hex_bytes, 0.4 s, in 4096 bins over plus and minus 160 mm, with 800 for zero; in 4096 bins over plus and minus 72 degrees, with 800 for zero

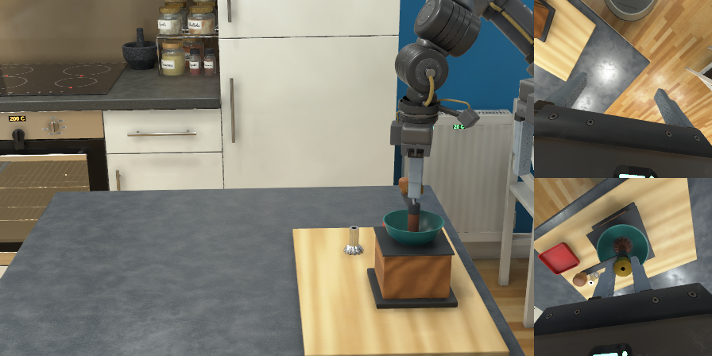R 246 504 1346, 0 100 -1, -23 -1 -97, 26. L 358 364 992, 0 100 0, 43 0 -90, 110. Camera 1623, -1 34 94, 100 2 0

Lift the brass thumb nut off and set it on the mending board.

67583B7CD7FF7FBA55FFF800800800800800800000
